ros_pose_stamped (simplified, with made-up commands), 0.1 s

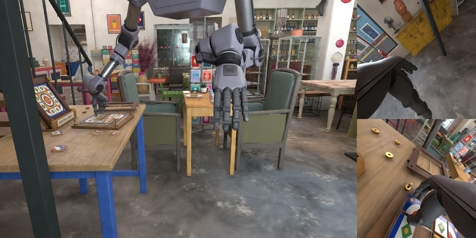R 15 -678 818, 9 5 -100, -85 -51 -10, 48, tips 14 14 125, 23 77 125, 5 77 126, -12 42 56, -27 39 51. L 280 320 1005, 0 0 -100, -86 -50 0, 96, tips 15 12 123, 26 -105 124, 5 -106 125, -16 -106 122, -40 -102 103. Base. Camera 783 589 1162, -75 -61 -27, -63 78 -1
right_pose: {position: {x: 0.0154, y: -0.6777, z: 0.8178}, orientation: {x: -0.870, y: 0.491, z: -0.025, w: 0.043}}
right_gripper: {position: 0.0480}
right_thumb: {thumb_x: 0.0143, thumb_y: 0.0141, thumb_z: 0.1245}
right_index: {index_x: 0.0232, index_y: 0.0771, index_z: 0.1255}
right_middle: {middle_x: 0.0050, middle_y: 0.0771, middle_z: 0.1255}
right_ring: {ring_x: -0.0117, ring_y: 0.0421, ring_z: 0.0559}
right_little: {little_x: -0.0275, little_y: 0.0390, little_z: 0.0509}
left_pose: {position: {x: 0.2798, y: 0.3197, z: 1.0049}, orientation: {x: 0.867, y: -0.498, z: 0.001, w: 0.001}}
left_gripper: {position: 0.0960}
left_thumb: {thumb_x: 0.0150, thumb_y: 0.0120, thumb_z: 0.1231}
left_index: {index_x: 0.0259, index_y: -0.1055, index_z: 0.1244}
left_middle: {middle_x: 0.0050, middle_y: -0.1062, middle_z: 0.1253}
left_ring: {ring_x: -0.0161, ring_y: -0.1063, ring_z: 0.1217}
left_little: {little_x: -0.0397, little_y: -0.1020, little_z: 0.1032}
base: {forward: 0.0000, left: 0.0000, turn_left: 0.000}

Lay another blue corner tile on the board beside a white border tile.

right_pose: {position: {x: 0.0259, y: -0.6739, z: 0.8293}, orientation: {x: -0.875, y: 0.481, z: -0.023, w: 0.042}}
right_gripper: {position: 0.0591}
right_thumb: {thumb_x: 0.0148, thumb_y: 0.0092, thumb_z: 0.1245}
right_index: {index_x: 0.0237, index_y: 0.0821, index_z: 0.1254}
right_middle: {middle_x: 0.0050, middle_y: 0.0821, middle_z: 0.1255}
right_ring: {ring_x: -0.0117, ring_y: 0.0411, ring_z: 0.0609}
right_little: {little_x: -0.0275, little_y: 0.0379, little_z: 0.0559}
left_pose: {position: {x: 0.2797, y: 0.3199, z: 1.0050}, orientation: {x: 0.867, y: -0.498, z: 0.001, w: 0.001}}
left_index: {index_x: 0.0259, index_y: -0.1054, index_z: 0.1244}
base: {forward: -0.0001, left: 0.0000, turn_left: 0.000}
